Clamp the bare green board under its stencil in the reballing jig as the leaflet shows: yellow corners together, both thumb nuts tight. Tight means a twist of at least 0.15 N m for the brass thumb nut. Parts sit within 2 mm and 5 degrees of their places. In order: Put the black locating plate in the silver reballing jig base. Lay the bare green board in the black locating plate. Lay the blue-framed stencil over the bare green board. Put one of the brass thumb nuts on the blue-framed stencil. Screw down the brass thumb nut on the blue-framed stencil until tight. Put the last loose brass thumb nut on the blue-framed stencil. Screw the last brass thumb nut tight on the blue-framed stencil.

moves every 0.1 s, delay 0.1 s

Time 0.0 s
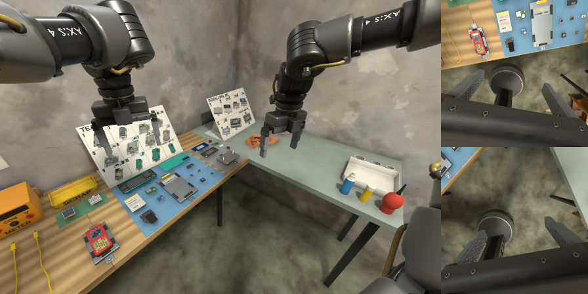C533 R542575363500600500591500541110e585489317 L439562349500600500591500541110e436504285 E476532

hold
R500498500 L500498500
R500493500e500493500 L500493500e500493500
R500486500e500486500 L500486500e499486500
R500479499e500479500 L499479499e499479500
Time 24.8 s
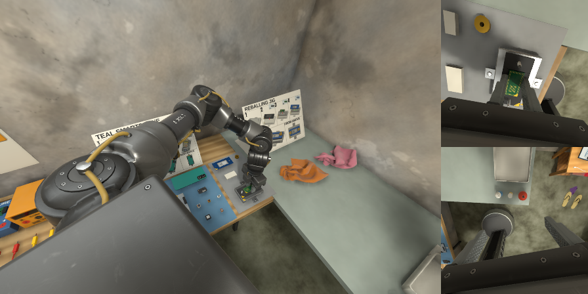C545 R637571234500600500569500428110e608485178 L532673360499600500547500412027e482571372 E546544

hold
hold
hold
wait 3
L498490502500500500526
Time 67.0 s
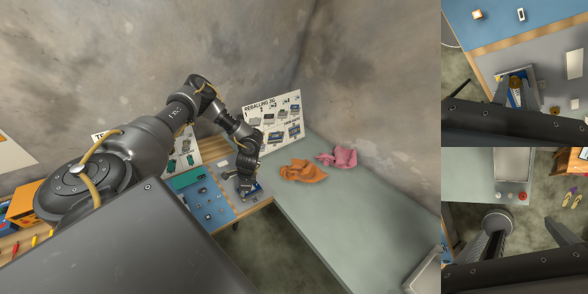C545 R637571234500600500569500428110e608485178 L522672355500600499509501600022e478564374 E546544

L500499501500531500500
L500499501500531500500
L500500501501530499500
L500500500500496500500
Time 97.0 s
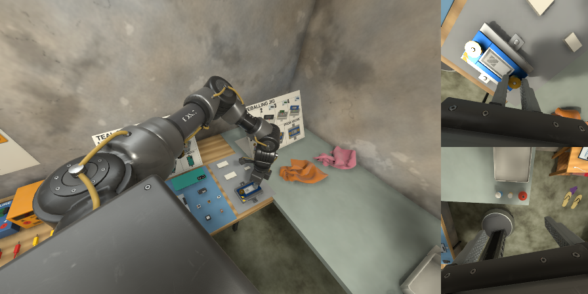C545 R637572234500600500569500428110e609486178 L540673364500600500562500578023e493563369 E546544

L499500500500551500500
L499500501501527500500
hold
L499500501500501500500
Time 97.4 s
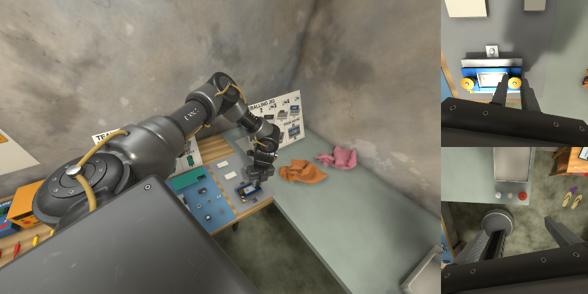C545 R637572234500600500569500428110e609485178 L540673364500600500598500522023e495560368 E546544

hold
hold
L499500501500492500515
L499500501500481500507
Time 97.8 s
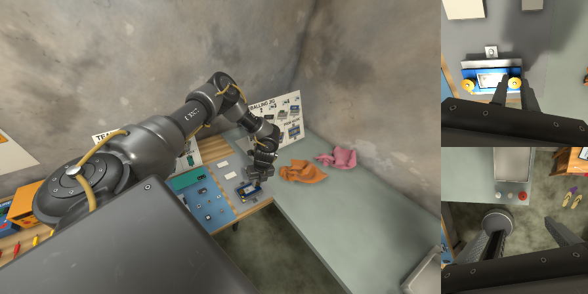C545 R637572234500600500569500428110e609485178 L540673364500600500598500521023e495560368 E546544

L499500501500463500500
L501499500500447500500
L500500499500438500500
L500500499500436500500
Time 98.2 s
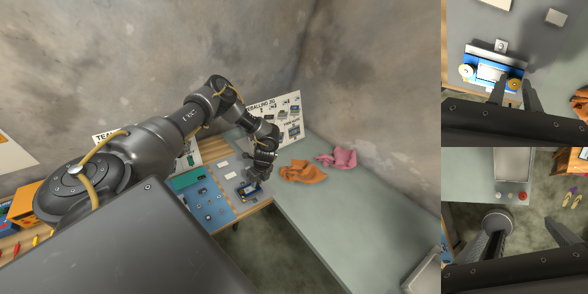C545 R637572234500600500569500428110e609485177 L540673365500600500578500562030e493563369 E546544

L500500499500436500500
L501499500500436500500
L500500501500436500500
L500501500500436500500
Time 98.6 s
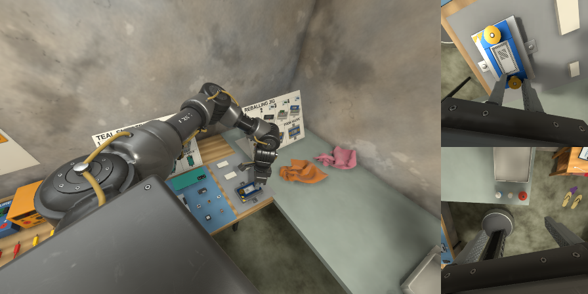C545 R637572234500600500569500428110e609485177 L540672364500600500501500600030e489569370 E546544

L500500500500437500500
L500500500499436500500
L499500500500436500500
L499500499500437500500e496510499
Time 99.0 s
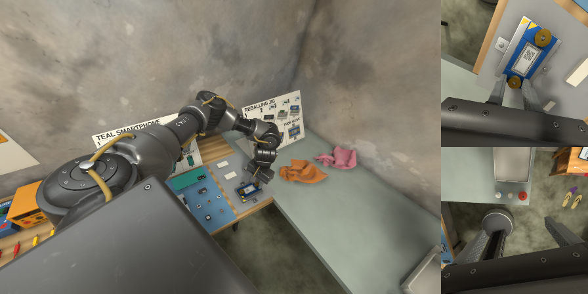C545 R637572234500600500569500428110e609485178 L540672365500600500423500564030e486575370 E546544

L500500500500437500500
L500500500500435500500
L501500500500436500500e499505499
L500500499500437500500e500501500
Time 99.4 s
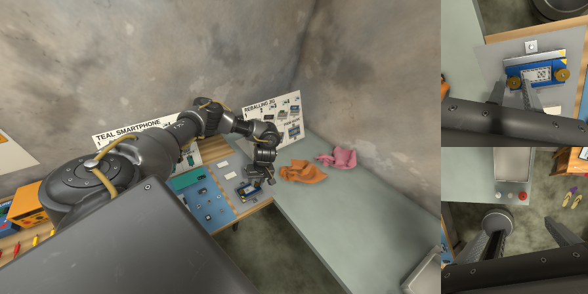C545 R637572234500600500569500428110e609485178 L540673365500600500402500481030e484580369 E546544

L501499500500436500500e501497500
L500500500499435500500
L500500500499435500500e501498500
L499501500500436500500
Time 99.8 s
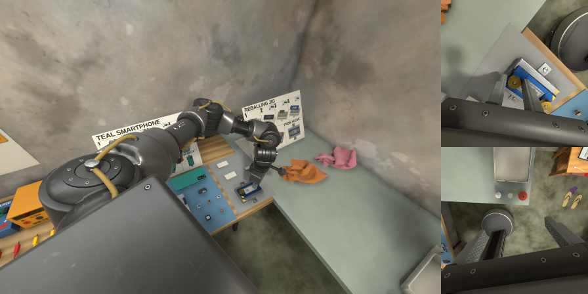C545 R637572234500600500569500428110e609485178 L540673365500600500452500412030e484580369 E546544

L500499500500437500500e501497501
L500500500500435500500
L500499500500435500500e500496501
L499500499499440500500
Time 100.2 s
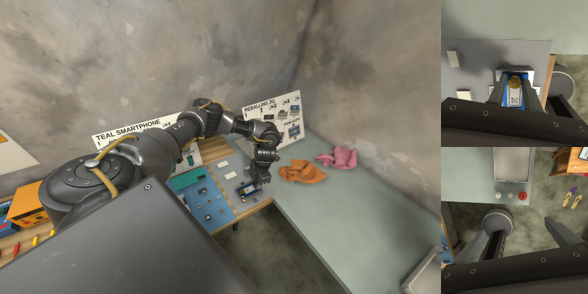C545 R637572234500600500569500428110e609485177 L540672365500600500538500407030e484580369 E546544

L500499500500461500500
hold
L500500500500497500500
hold
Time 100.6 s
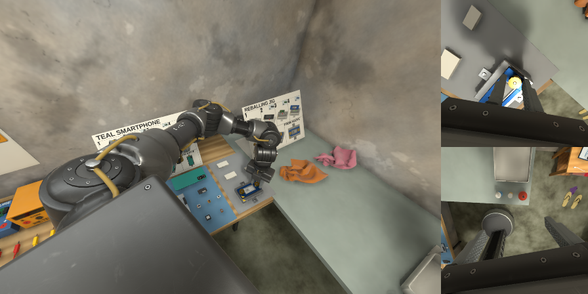C545 R637572234500600500569500428110e609485177 L540672365500600500582500443030e484581369 E546544

L500500500
L500500500500505500470
L500500500500512500500
L500500500500525500500
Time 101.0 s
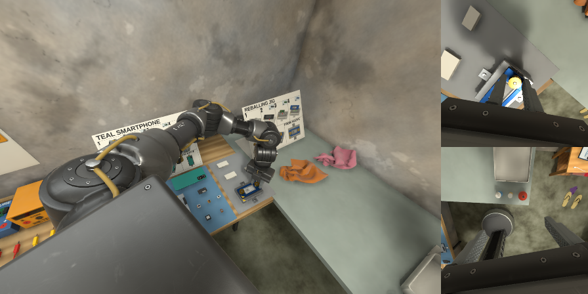C545 R637572234500600500569500428110e609485177 L540672364500600500580500440028e484581369 E546544

L500500500500539500500e503491501
L500500500500550500500
L500500500500553500500
L500500500500554500500e503487502
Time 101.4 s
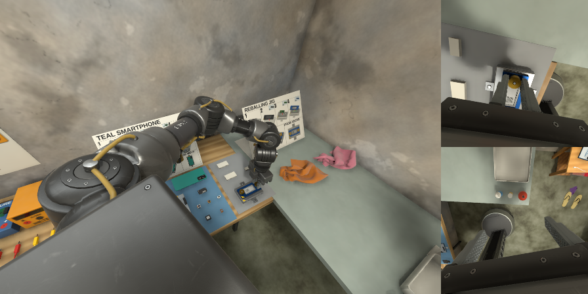C545 R637572234500600500569500428110e609486178 L540673365500600500536500407023e485578369 E546544

L500500500500554500500
L500500500500554500500
L500500500501554500500
L500500500501554500500
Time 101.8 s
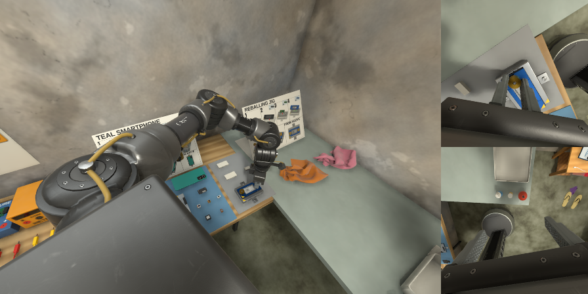C545 R637572234500600500569500428110e609485178 L540672365500600500463500407023e487573370 E546544

L500500500500554500500e505487500
L500500500500554500500
L500500500500553500500
L500500499500554500500e506488499
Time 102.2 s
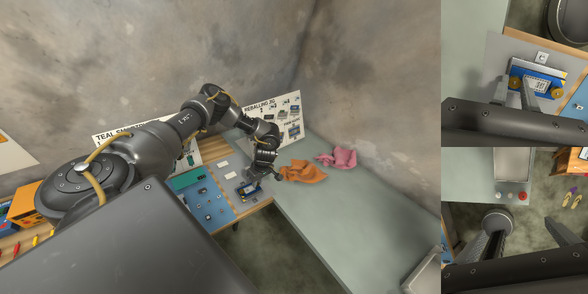C545 R637572234500600500569500428110e609485178 L540672365500600500410500457023e489569370 E546544

L500500499500554500500
L500500499500554500500
L499500499500553500500
L499500499500553500500e503494499
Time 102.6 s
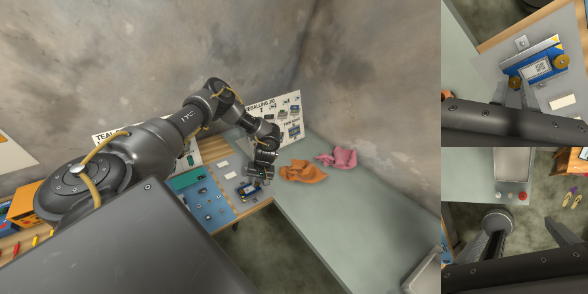C545 R637571234500600500569500428110e609485177 L540672365500600500405500530023e492564369 E546544

L499500499500554500500e499499500
L499500499500550500500
L499500500500541500500e499499500
L499500500500535500500e496503501
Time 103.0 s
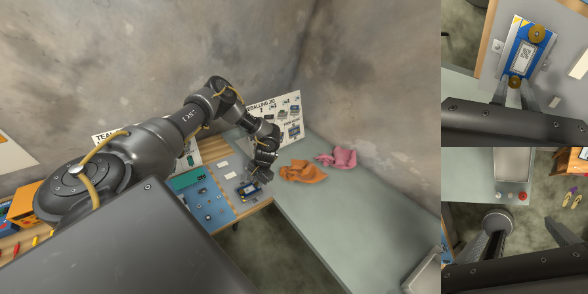C545 R637572234500600500569500428110e609485177 L540673364500600500447500585023e493563369 E546544

L499500500500531500500
L499500500500531500500
L499500500500531500500e500501500
L499500500500531500500
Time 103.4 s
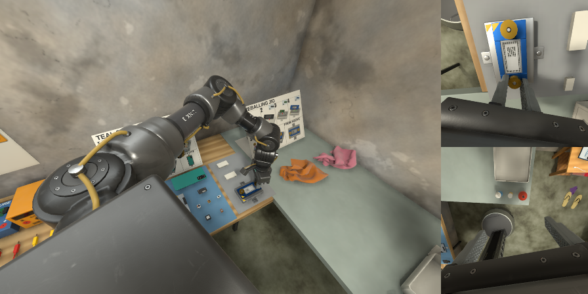C545 R637571234500600500569500428110e609485177 L540672364500600500489500599023e493563369 E546544

L500500500500531500500
L500500500500531500500e499499500
L500500500500531500500
L500500500500532500500e499500500
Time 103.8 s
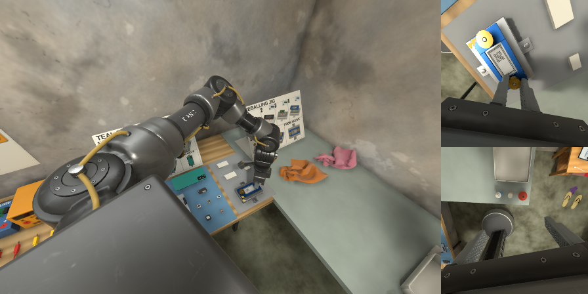C545 R637572234500600500569500428110e609485177 L540673365500600500531500595022e493563369 E546544

L500500500500532500500e499501500
L500500500500496500500e500501500
Le500500500
hold
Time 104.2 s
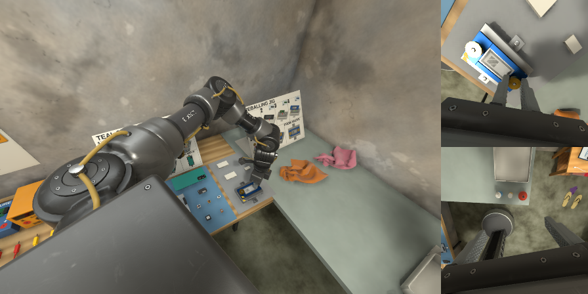C545 R637572234500600500569500428110e609485177 L540673365500600500546500589022e493563369 E546544

hold
hold
L500500500500506500500
L500500500500512500500
L500500500500511500500
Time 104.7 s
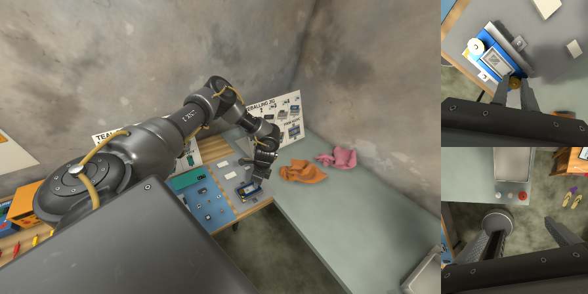C545 R637572234500600500569500428110e609485178 L540673365500600500547500588022e493563369 E546544

hold
hold
hold
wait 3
L500501499
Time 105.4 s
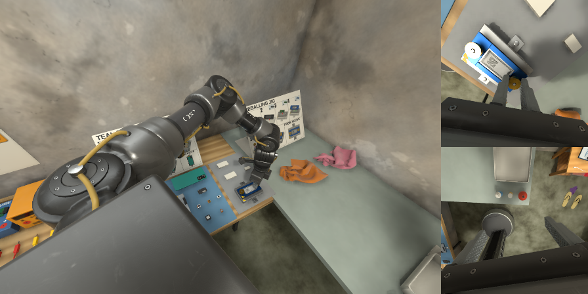C545 R637572234500600500569500428110e609485178 L540673365500600500553500585022e493563369 E546544

hold
hold
L500501499500505500500
L500501499500509500500
L500501499500508500500
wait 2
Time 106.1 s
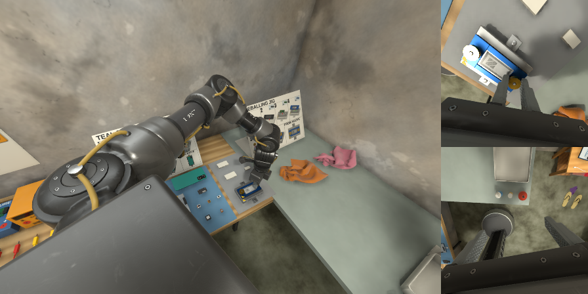C545 R637572234500600500569500428110e609485178 L540673365500600500559500581022e494562369 E546544

L499501500500501500533
hold
hold
hold
L500500500
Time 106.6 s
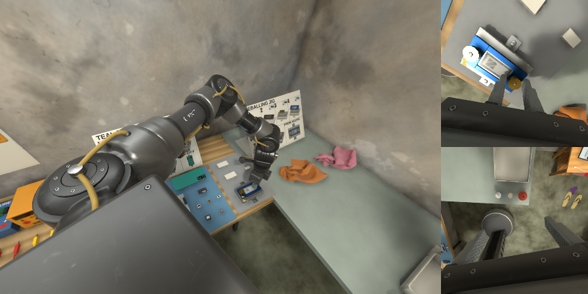C545 R637572234500600500569500428110e609485178 L540673365500600500560500580038e494562369 E546544

hold
L500498500
L500490500
L500480500
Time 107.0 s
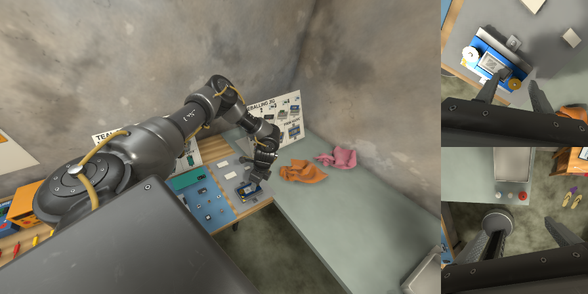C545 R637572234500600500569500428110e609485177 L540673365500600500560500580055e494562369 E546544

L498467498
L494457495
L488456490
L484460486
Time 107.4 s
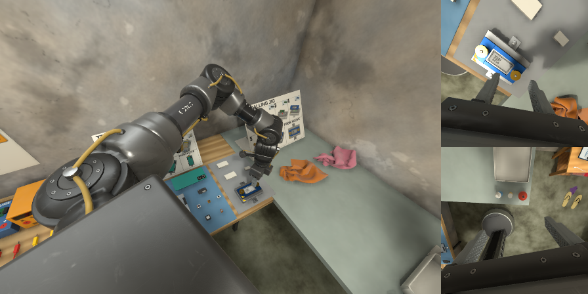C545 R637572234500600500569500428110e609485177 L539661364500600500560500580055e490554370 E546544

L484471486
L488481490499500500500
L493491494
hold
